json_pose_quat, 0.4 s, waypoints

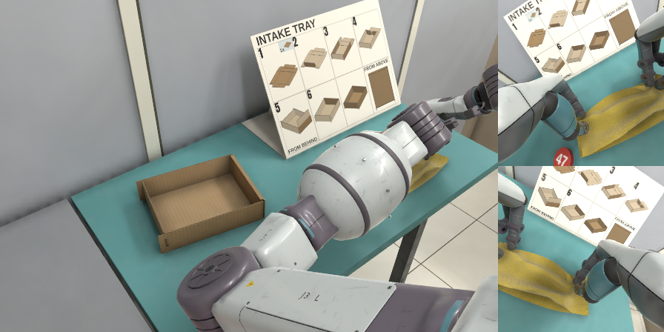R 546 -428 19, 1 10 -100, 99 -12 0, 0, tips 22 43 152, 32 56 153, 9 54 84. L 566 -242 20, -2 -10 -100, -99 11 1, 5, tips 22 -33 153, 25 -63 155, 9 -54 93. Base. Camera 164 459 710, 58 -50 -65, -66 -75 -1
{"right": {"position": [0.546, -0.428, 0.019], "rotation": [0.034, -0.747, -0.663, -0.035], "gripper": 0.000, "thumb": [0.022, 0.043, 0.152], "index": [0.032, 0.056, 0.153], "middle": [0.009, 0.054, 0.084]}, "left": {"position": [0.566, -0.242, 0.020], "rotation": [0.039, 0.668, -0.742, 0.030], "gripper": 0.005, "thumb": [0.022, -0.033, 0.153], "index": [0.025, -0.063, 0.155], "middle": [0.009, -0.054, 0.093]}, "base": [0.000, 0.000, 0.000]}

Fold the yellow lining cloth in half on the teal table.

{"right": {"position": [0.547, -0.430, 0.015], "rotation": [0.033, -0.747, -0.662, -0.036], "thumb": [0.023, 0.056, 0.148], "index": [0.028, 0.046, 0.148], "middle": [0.009, 0.055, 0.079]}, "left": {"position": [0.567, -0.242, 0.014], "rotation": [0.037, 0.668, -0.743, 0.029], "gripper": 0.000, "thumb": [0.023, -0.051, 0.149], "index": [0.028, -0.048, 0.149], "middle": [0.009, -0.054, 0.089]}}
